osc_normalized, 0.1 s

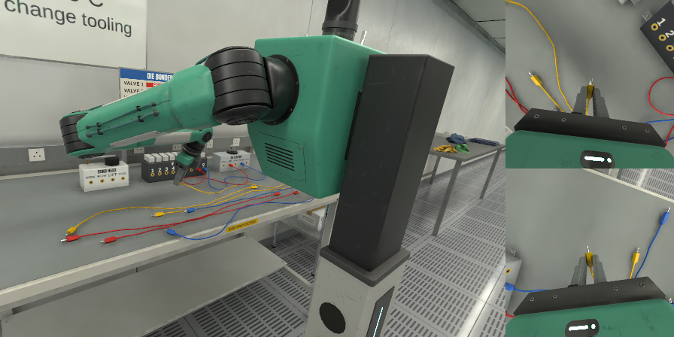R 577 -492 80, 17 -30 -94, -86 -51 1, 13. L 549 115 80, 27 22 -94, 63 -78 -1, 13. Base. Camera -343 573 457, 70 -65 -29, -65 -75 11

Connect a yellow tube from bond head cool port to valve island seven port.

[0.060, 0.168, 0.000, -0.001, 0.001, 0.090, 1.00, 0.065, 0.067, 0.000, -0.001, 0.012, -0.061, 1.00, 0.000, 0.000, 0.000]
